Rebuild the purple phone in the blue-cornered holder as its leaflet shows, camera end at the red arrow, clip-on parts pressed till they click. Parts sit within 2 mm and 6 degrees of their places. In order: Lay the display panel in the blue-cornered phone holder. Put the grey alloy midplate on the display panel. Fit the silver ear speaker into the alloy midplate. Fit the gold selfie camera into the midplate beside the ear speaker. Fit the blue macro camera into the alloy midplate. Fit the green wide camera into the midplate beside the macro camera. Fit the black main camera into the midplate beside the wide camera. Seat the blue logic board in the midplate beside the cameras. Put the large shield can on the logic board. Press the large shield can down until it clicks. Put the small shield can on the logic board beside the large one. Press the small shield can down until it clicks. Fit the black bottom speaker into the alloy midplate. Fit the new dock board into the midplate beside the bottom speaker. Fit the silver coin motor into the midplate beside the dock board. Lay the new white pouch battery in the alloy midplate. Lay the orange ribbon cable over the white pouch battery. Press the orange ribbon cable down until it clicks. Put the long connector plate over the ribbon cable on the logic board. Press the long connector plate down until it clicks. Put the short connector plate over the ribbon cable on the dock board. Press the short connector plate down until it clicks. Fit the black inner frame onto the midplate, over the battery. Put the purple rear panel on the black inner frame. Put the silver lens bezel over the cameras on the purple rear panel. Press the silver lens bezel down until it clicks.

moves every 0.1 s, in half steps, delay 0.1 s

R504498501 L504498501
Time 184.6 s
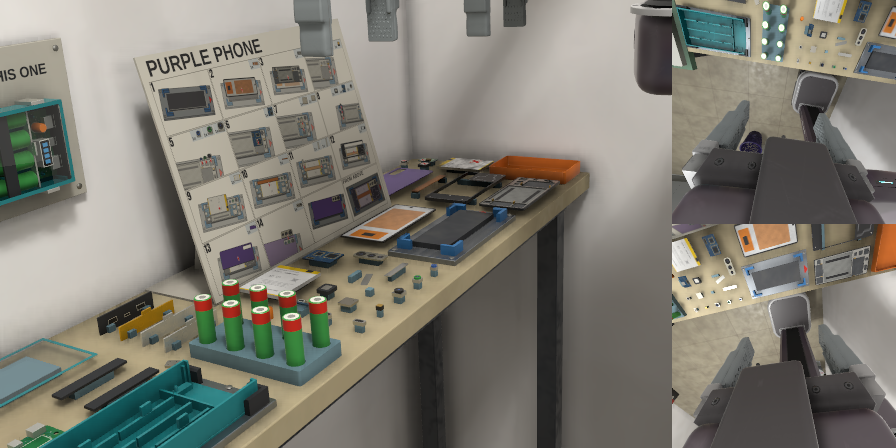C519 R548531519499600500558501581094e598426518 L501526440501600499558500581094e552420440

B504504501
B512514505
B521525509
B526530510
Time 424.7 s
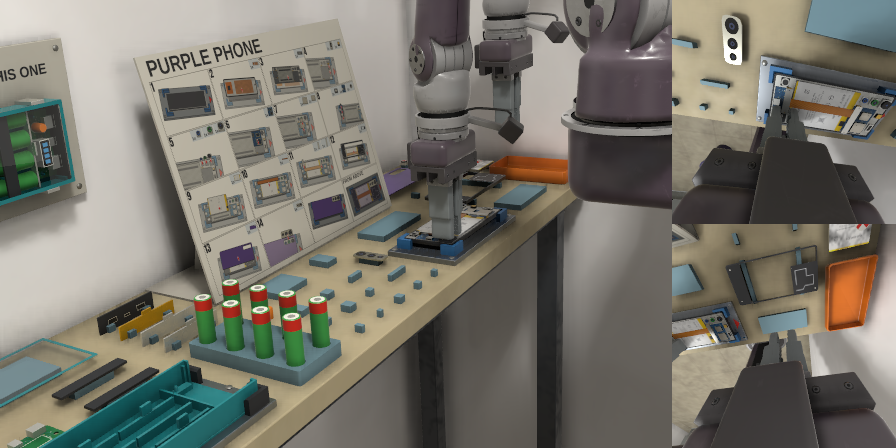C519 R561573570500600500555500583012e587457543 L529597511500600500555500583012e537471494

hold
L500498498
L500494498
L499490498
L485492500
L470496503
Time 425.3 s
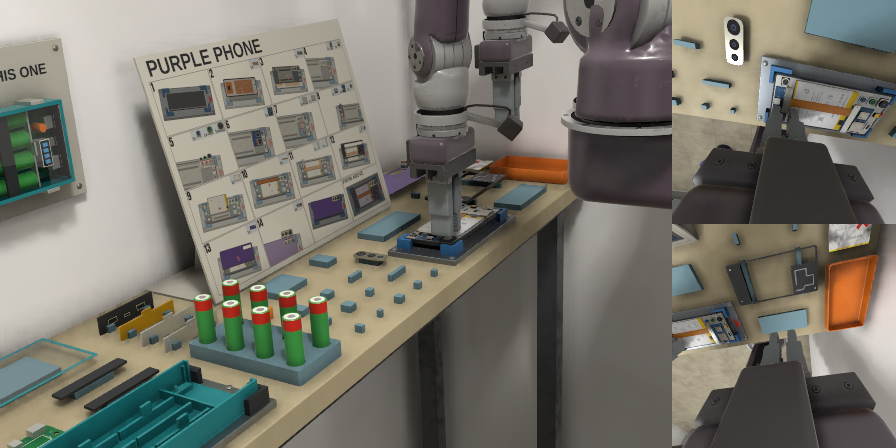C519 R561573570500600500555500583012e587457543 L528596511500600500555500583012e537471493

L470498503
L482502500
L492504500
L498506500
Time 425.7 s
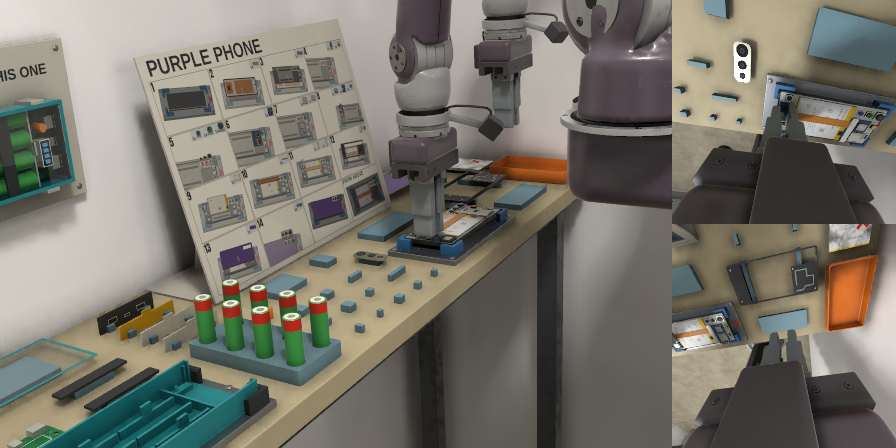C519 R560573570500600500555500583012e587457543 L523596512501600500555500583012e534471492

L500508498
L500510498
L500512498
L500514498
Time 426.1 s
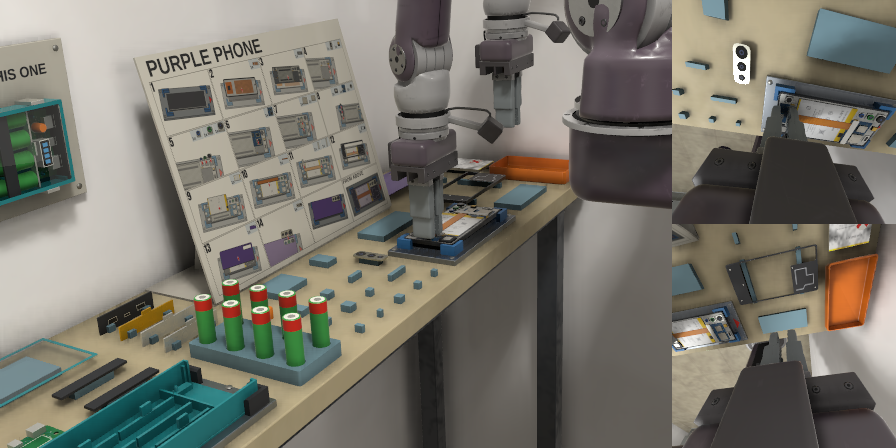C519 R561573570500600500555500583012e587457543 L522597513500600500555500583012e533472493

hold
hold
hold
R498498500500508500540 L501502496
R498498501500518500540 L501494496
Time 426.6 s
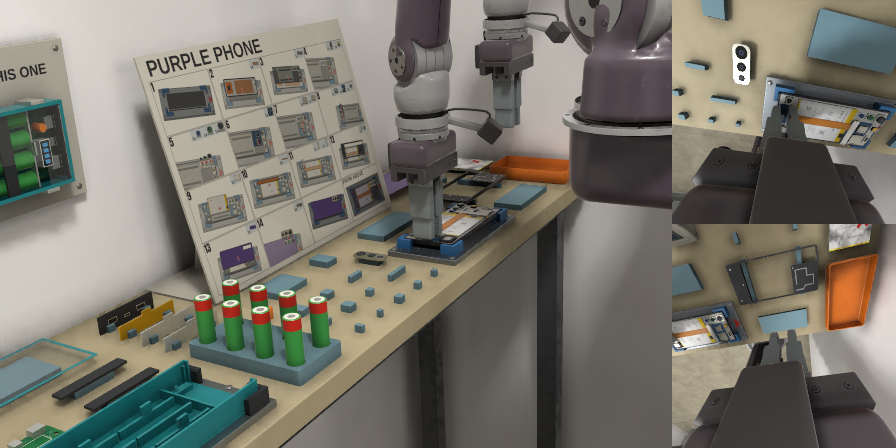C519 R561573570500600500556500583012e586457543 L522597512500600500555500583012e533472493

R495498503500526500540 L501480496
R491498502502534500540 L503462497
R489498501502538500534 L501442494
R489498503500538500500 L496430491
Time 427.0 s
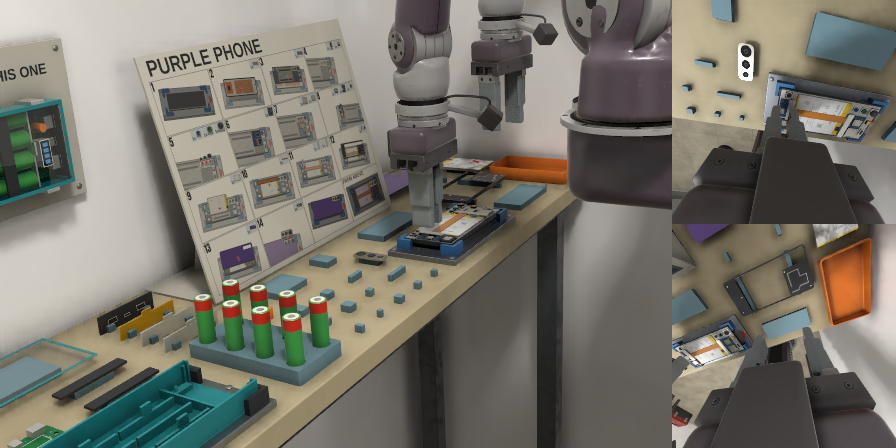C519 R559573571500600500573500568052e586457544 L523591512500600500555500583012e535469490

R486498505500536500500 L486444472
R486498507500538500500 L473464450500500500500
R484498506500538500500 L460482428
R484498506502536500500 L450494411
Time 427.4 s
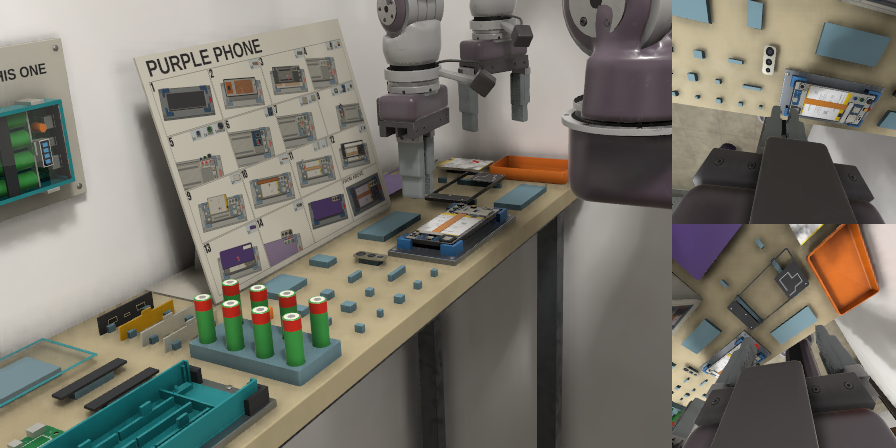C519 R556573573500600500590500544086e584458545 L518580505500600500556500583012e535459481

R486498505502536500500 L449500407
R486498505500538500500 L453500414
R488498505500538500500 L464500431
R488500507500538500500 L473500450
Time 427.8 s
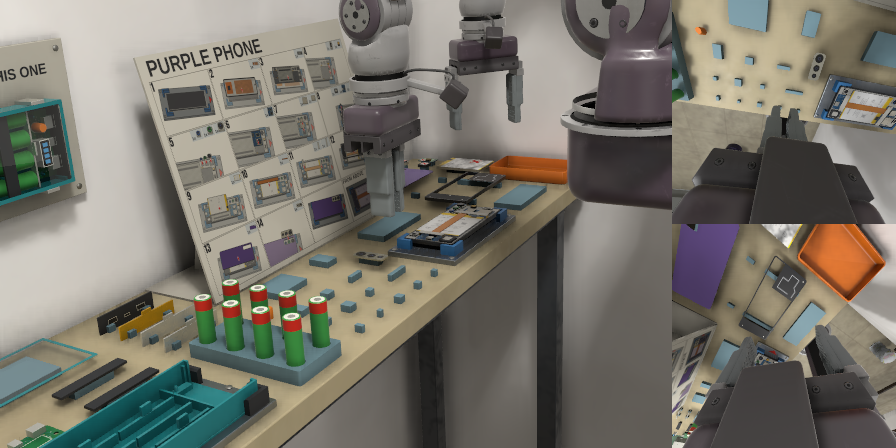C519 R553573574500600500598500520086e582460546 L509580488501600501556499583012e527457470

R487504509502538500500 L485498469
R488512507502536500500 L493498486
R486526507500536500500 L500500494
R486540507500538500500
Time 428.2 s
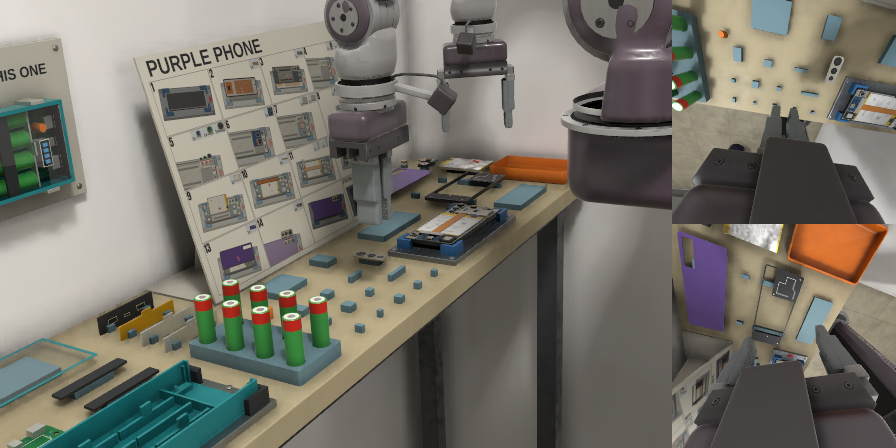C519 R549575577501600500599499487086e580462547 L504580481500600500556499583012e524456466

R488552507502538500500
R488558505501536502500
R491556502501534502500 L500498498
R495548503502532500500
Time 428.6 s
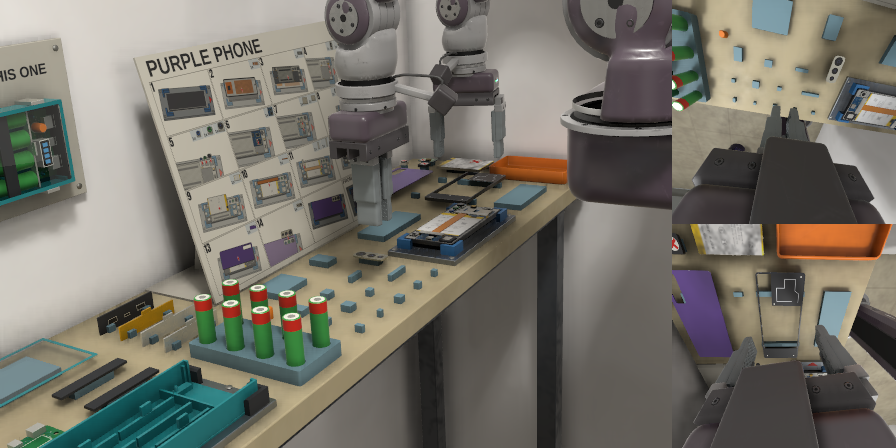C519 R546587578501600499591499459086e574470552 L504580481500600500555500583012e524456466

R498536501502524500500
R498524500500514502500
R500512498500506502500
R502504499502502500500
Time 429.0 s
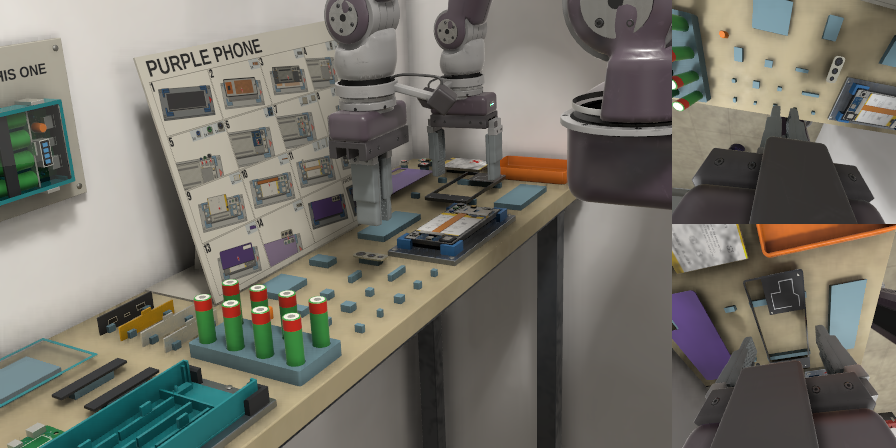C519 R545595579500600499584499445086e571477555 L504580481500600500555500583012e524456466

hold
R500498498500500500500
hold
hold
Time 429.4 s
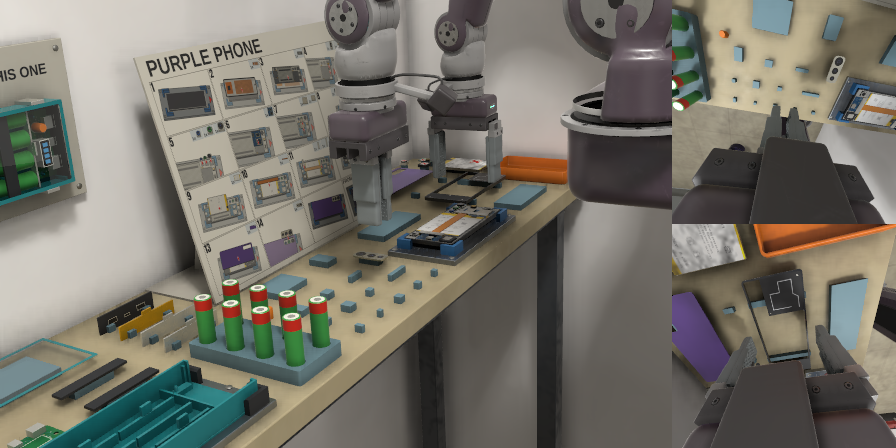C519 R545595579501600500583499444086e571477555 L504580481500600500555500583012e524456466

hold
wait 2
R500506498500500500493
R500512498
R502514499
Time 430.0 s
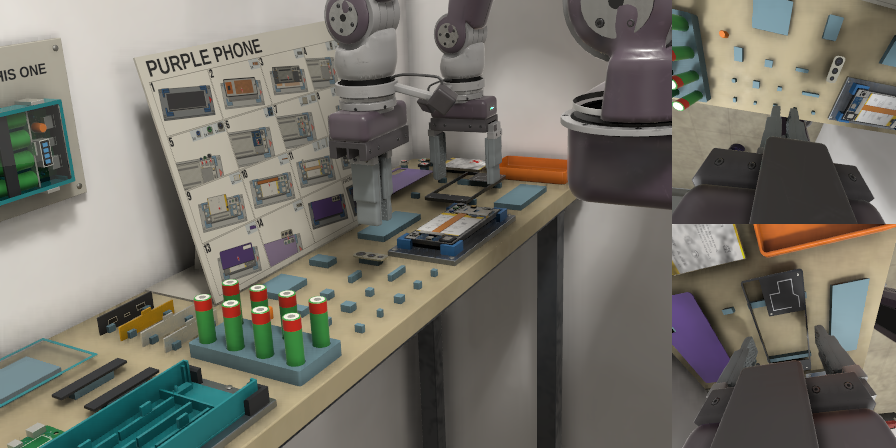C519 R545596579501600500583499445079e570478555 L504580481500600500555500583012e524456466

R502514500
R500510500
R500504498
hold
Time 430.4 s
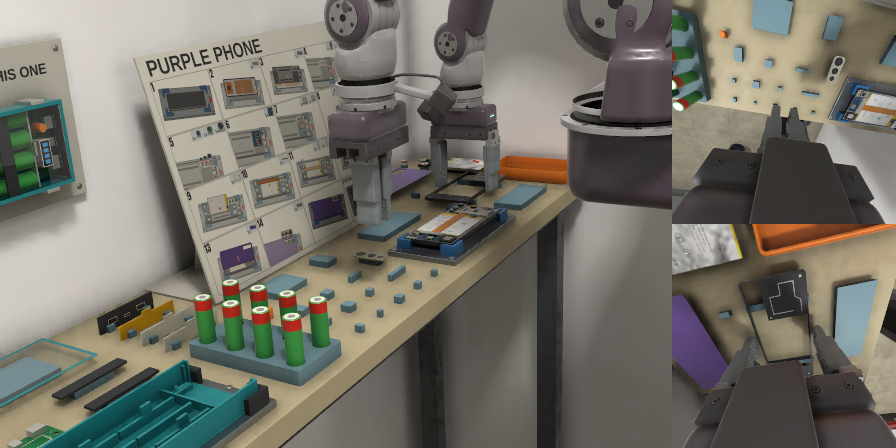C519 R545599579501600500583499444079e569480556 L504580481500600500555500583012e524456466

hold
R502498499500500500484
hold
hold
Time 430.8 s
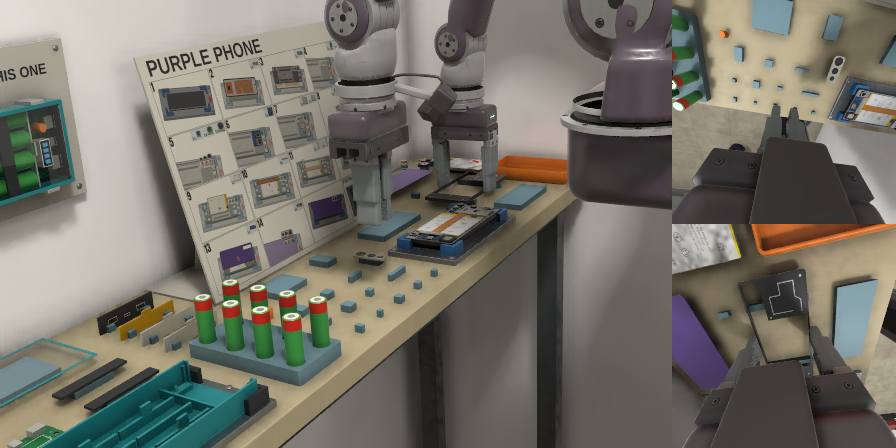C519 R545599579501600500583499445071e569481556 L504580481500600500555500583012e524456466

hold
hold
R500498498500500500490
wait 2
R502490500
R502482499
R501472496
R498466491
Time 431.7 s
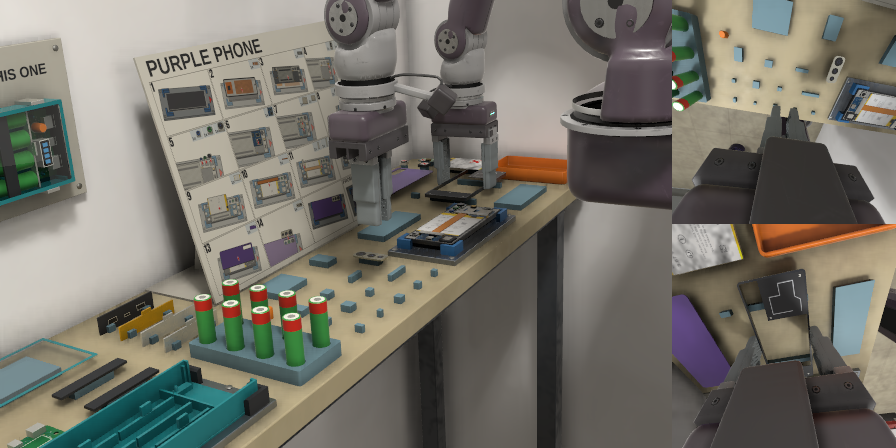C519 R545597579501600500583499445071e570479556 L504580481500600500555500583012e524456466

R496474476
R493486455500500500500
R486494433
R483496413
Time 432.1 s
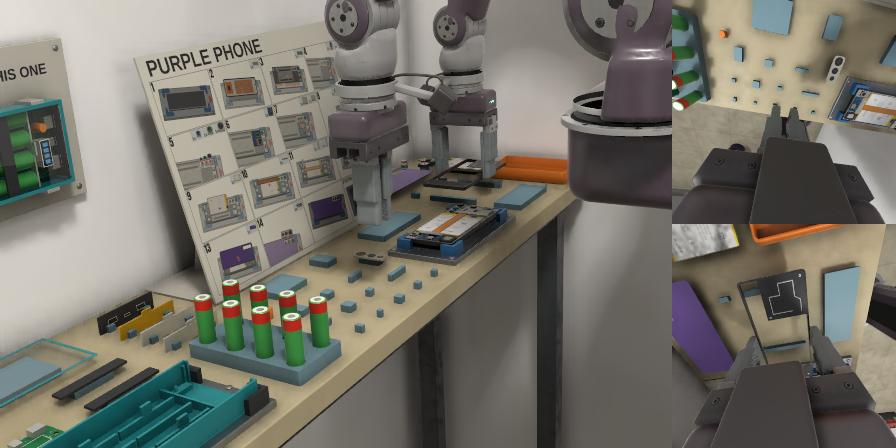C519 R544592574500600500583500445071e570474551 L504580481500600500555500583012e524456466

R479498402
R480498400
R480500400
R479500402
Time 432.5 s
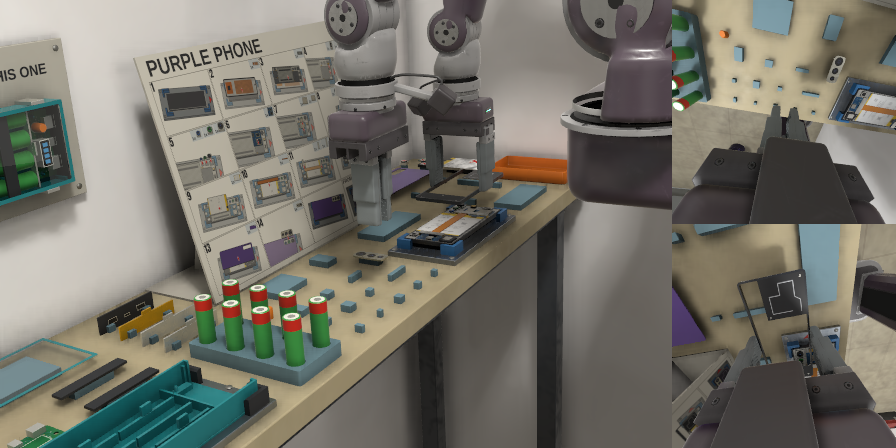C519 R539592553501600501583500445071e566472539 L504580481500600500555500583012e524456466

R482502409
R483504418
R487506435
R491508452
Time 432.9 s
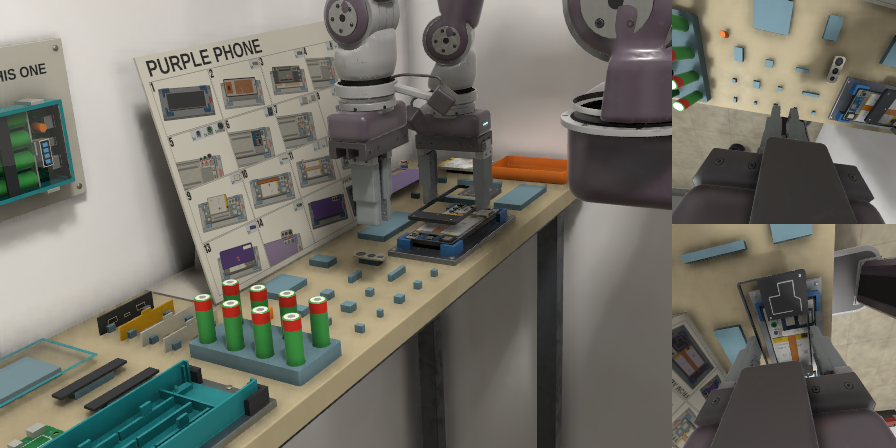C519 R535593533501600500583500445071e561472526 L504580481500600500555500583012e524456466

R495506472
R499502487
hold
hold
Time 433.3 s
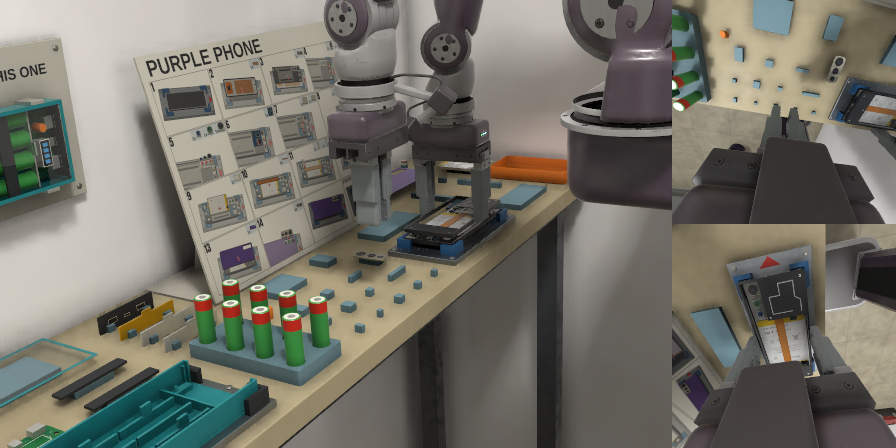C519 R533594526501600500583499445071e560473522 L504580481500600500555500583012e524456466

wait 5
R502498500
hold
hold
R502502500
R502504500
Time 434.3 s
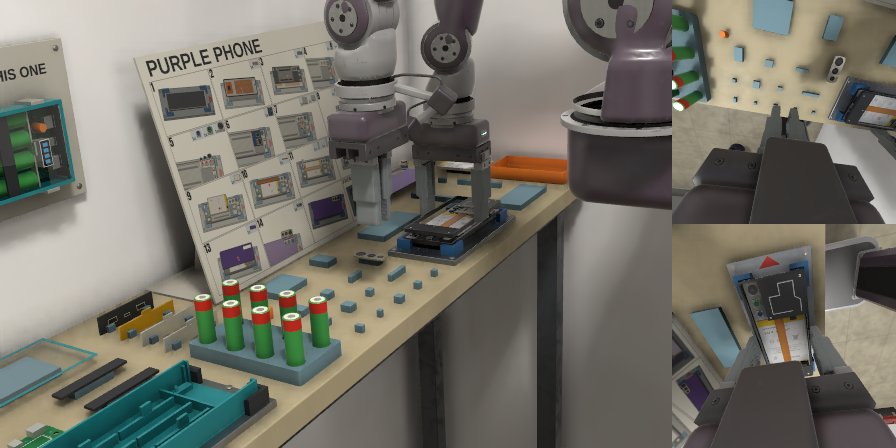C519 R533594527500600499583499445071e560473522 L504580481500600500555500583012e524456466

R502504500
R502502499
R502504499
R502504499
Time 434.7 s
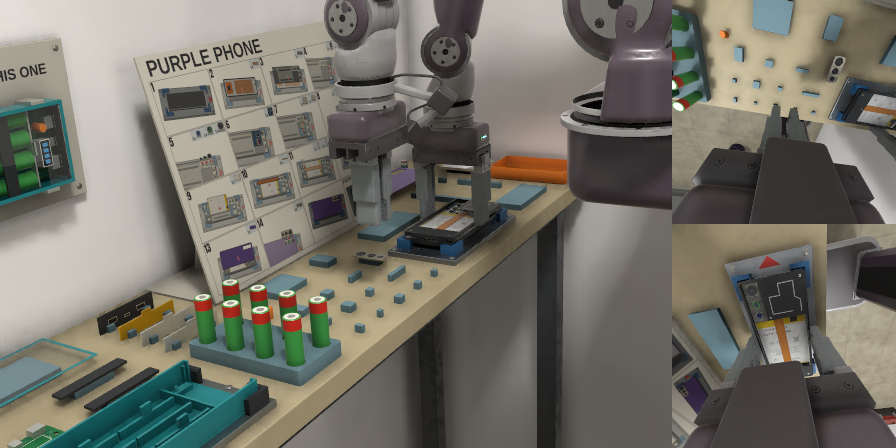C519 R533595527500600499583499444071e559474522 L504580481500600500555500583012e524456466

R502506500
R502508500
R502512500502500500500
R502514500
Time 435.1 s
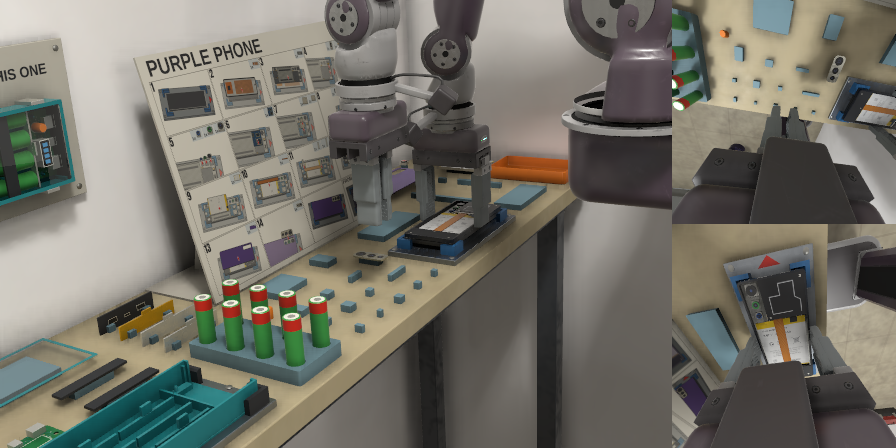C519 R533596526500600500583499445071e559474522 L504580481500600500555500583012e524456466

R502516500
R502518500
hold
hold
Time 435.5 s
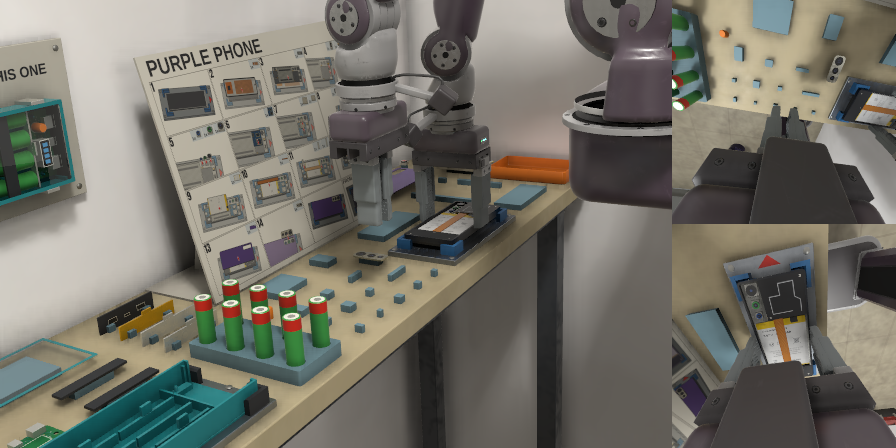C519 R533596527500600500583500445071e558474522 L504580481500600500555500583012e524456466

hold
R502508500
R502502500
R502500500
R502500500500500500510
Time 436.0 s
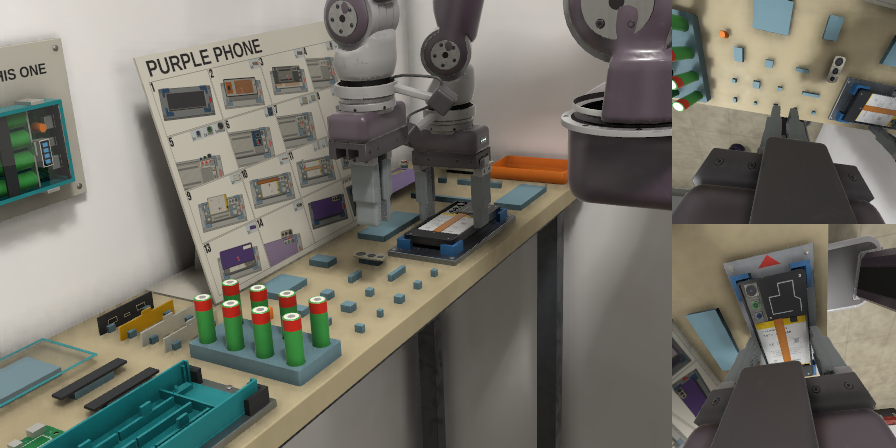C519 R533596527501600500583499445071e559474522 L504580481500600500555500583012e524456466

R502500500500500500509
hold
hold
R502496499
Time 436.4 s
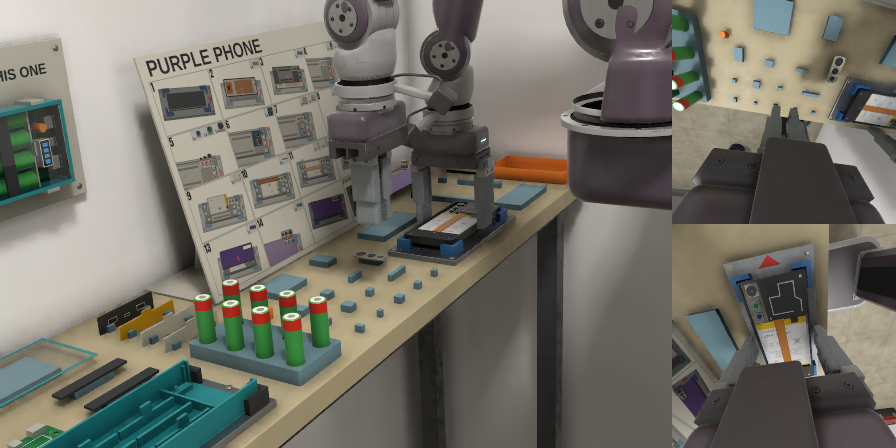C519 R533596527501600500583499445081e559474522 L504580481500600500555500583012e524456466

R502490499
R502480500
R504464501
R507454506500500500508
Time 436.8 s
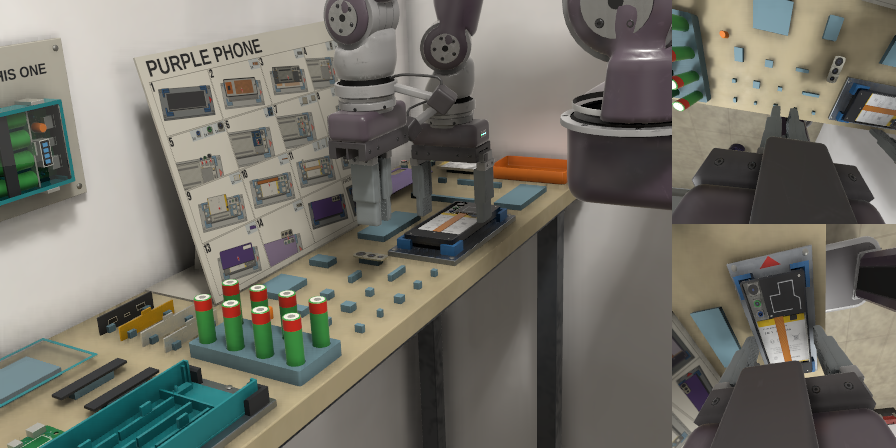C519 R533593527501600500583499445080e560473522 L504580481500600500555500583012e524456466

R518462525
R533476548
R542488570
R545496585
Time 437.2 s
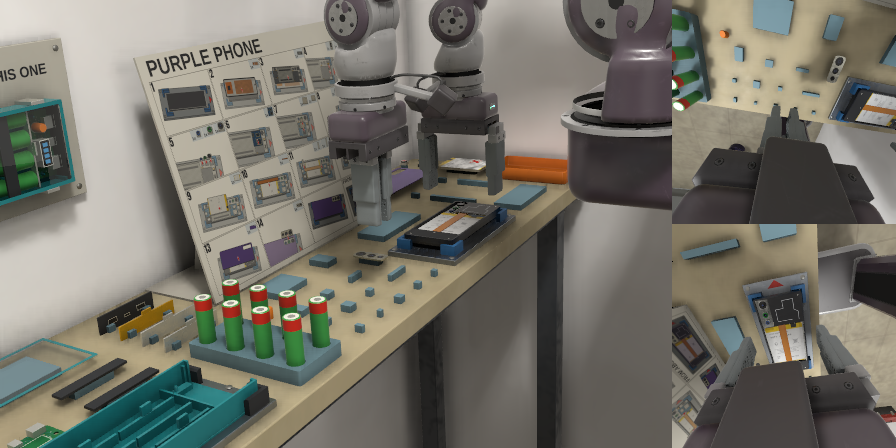C519 R538586534500600499583499445088e566466525 L504580481500600500555500583012e524456466

R537500590
R529500590
R517500589
R505500586
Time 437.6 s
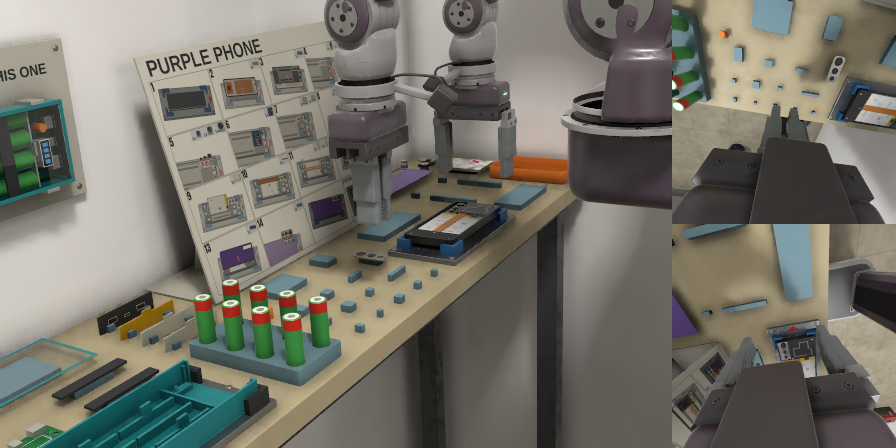C519 R545586554500600499583499445088e571466538 L504580481500600500555500583012e524456466

R493500585
R482500582
R470500579
R458500576
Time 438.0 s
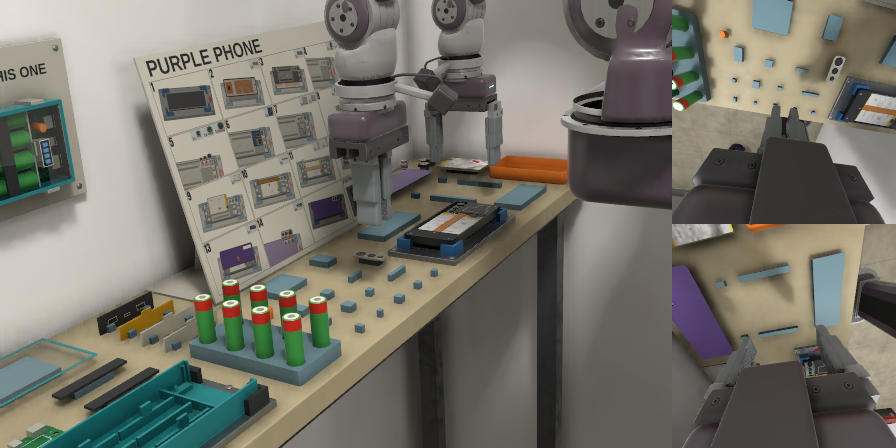C519 R543586572501600499583499445088e572470548 L504580481500600500555500583012e524456466

R444508575
R435518572
R428526566
R428530556
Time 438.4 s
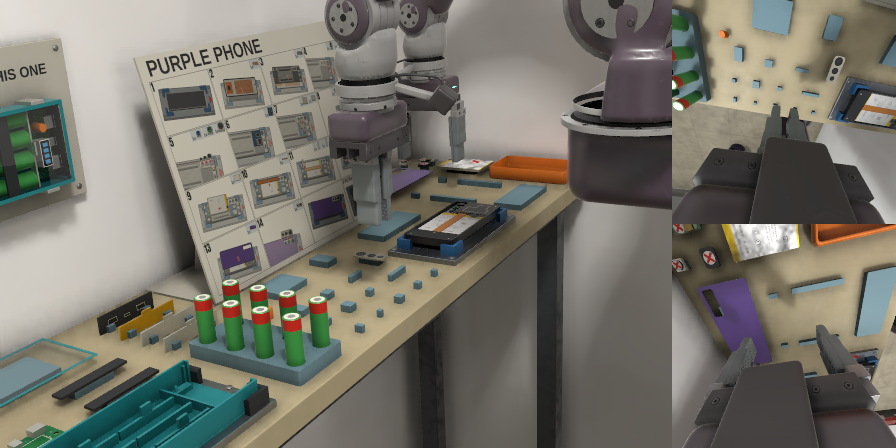C519 R530589589501600499583498445088e567479556 L504580481500600500555500583012e524456466

R440530541
R454524528
R471514516
R486506507
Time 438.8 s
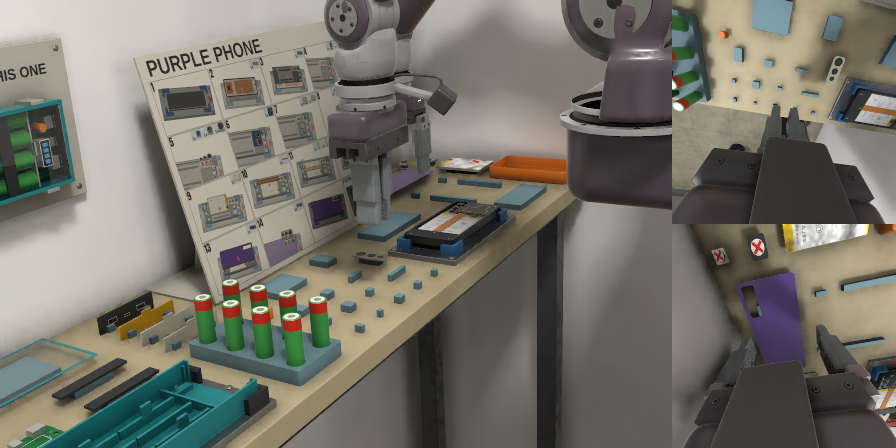C519 R518594597501600499583498445088e560494561 L504580481500600500555500583012e524456466

hold
R498500500
hold
hold
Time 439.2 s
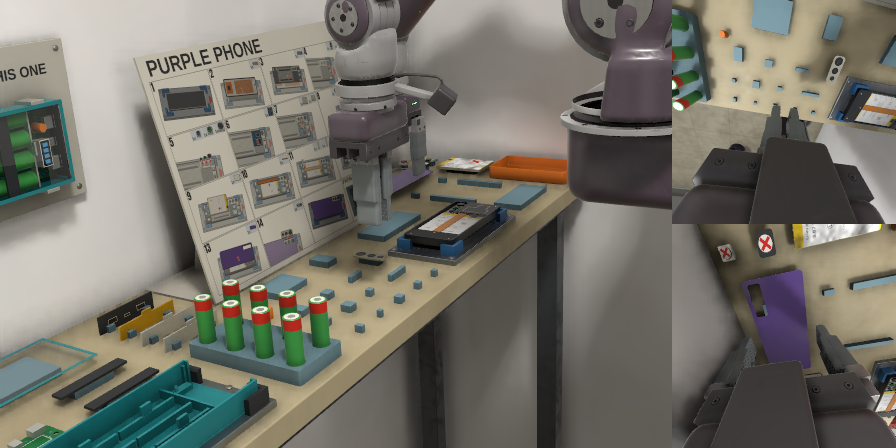C519 R517595598501600500583499445088e559497562 L504580481500600500555500583012e524456466

hold
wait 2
R502506499500500500493
R502514499
R500516498
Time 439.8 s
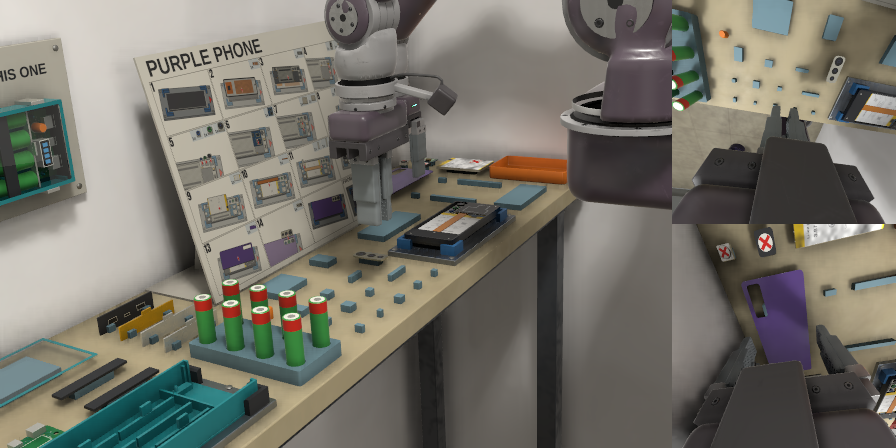C519 R517596598501600500583499445081e559497562 L504580481500600500555500583012e524456466

R500514498
R502510499
R502506499
hold
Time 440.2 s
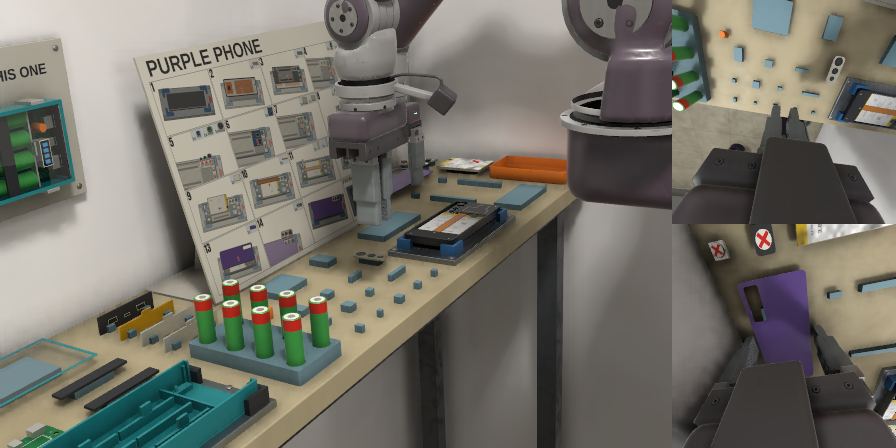C519 R517600598501600500583499445081e559500562 L504580481500600500555500583012e524456466

hold
R500498498501502502484
hold
R502498499500500500500
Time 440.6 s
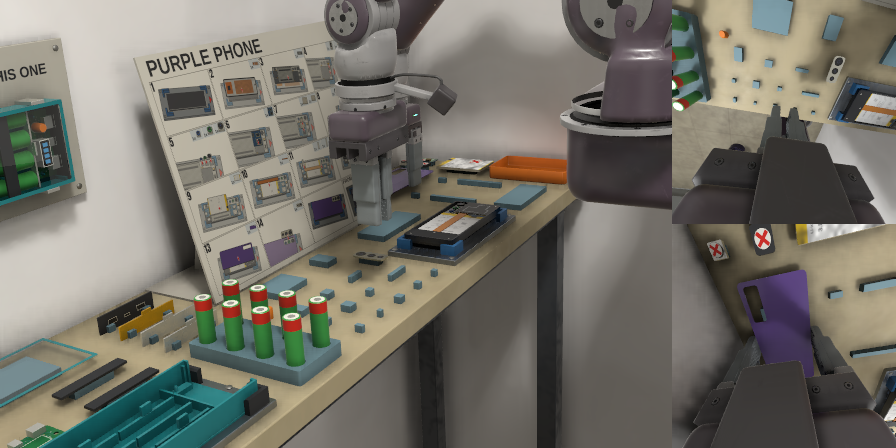C519 R517600598500600500583500444073e559500562 L504580481500600500555500583012e524456466

hold
hold
R500498498500500500490
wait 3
R502488499
